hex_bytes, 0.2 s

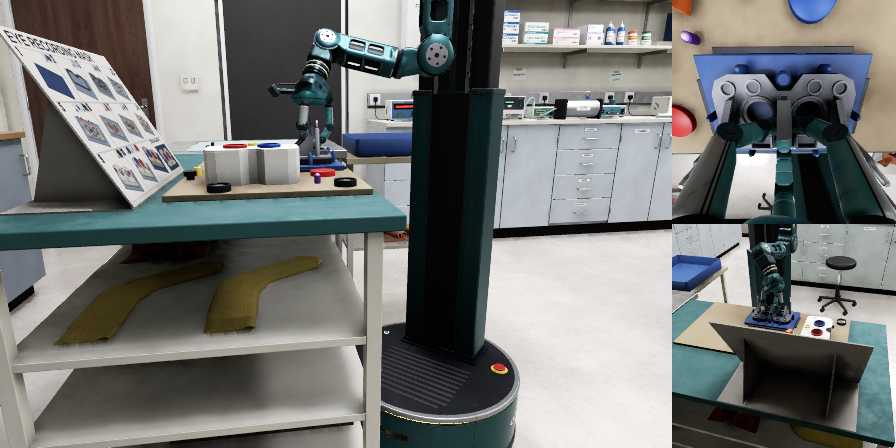R -62 89 1106, -5 100 0, 38 2 93, 8, tips 0 -14 151, 12 7 152, -7 4 151. Base. Camera 1014, 0 26 97, 100 1 0

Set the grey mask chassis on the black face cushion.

800800800800800800ECF80080780F8008008007E5806814800800800
